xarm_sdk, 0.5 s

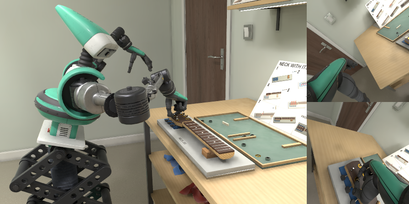R 472 -133 54, 0 -1 -100, 82 57 0, 4, tips 18 33 107, 18 60 108, 7 44 65, -10 42 58, -21 41 52. L 403 230 224, 0 0 -100, -100 0 0, 96, tips 15 12 123, 21 -106 124, 4 -106 125, -13 -107 122, -28 -104 102. Base. Camera 88 -1277 432, 24 94 -25, 97 -26 -5
right.set_servo_cartesian([472.3, -133.3, 54.4, -179.9, 0.3, 124.8])
right.set_gripper_position(40)
right.move_thumb(17.6, 32.6, 106.5)
right.move_index(18.1, 59.6, 108.1)
right.move_middle(6.7, 44.4, 65.0)
right.move_ring(-10.2, 41.5, 58.0)
right.move_little(-21.4, 41.2, 52.4)
left.set_servo_cartesian([403.1, 230.3, 224.0, -180.0, 0.2, -89.9])
left.set_gripper_position(850)
left.move_thumb(15.1, 12.0, 123.1)
left.move_index(21.1, -105.7, 124.2)
left.move_middle(4.0, -106.2, 125.3)
left.move_ring(-12.5, -106.9, 121.5)
left.move_little(-28.1, -104.4, 102.2)
base.move(0.0, 0.0, 0.0)

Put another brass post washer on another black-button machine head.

right.set_servo_cartesian([472.9, -133.5, 48.8, -179.9, 0.3, 124.8])
right.set_gripper_position(61)
right.move_thumb(17.6, 30.4, 106.7)
right.move_index(18.2, 61.6, 108.1)
right.move_middle(6.7, 44.5, 65.0)
right.move_ring(-10.2, 40.7, 57.8)
right.move_little(-20.8, 40.5, 52.8)
left.set_servo_cartesian([403.1, 230.2, 224.2, -180.0, 0.2, -89.9])
base.move(0.1, 0.0, 0.0)
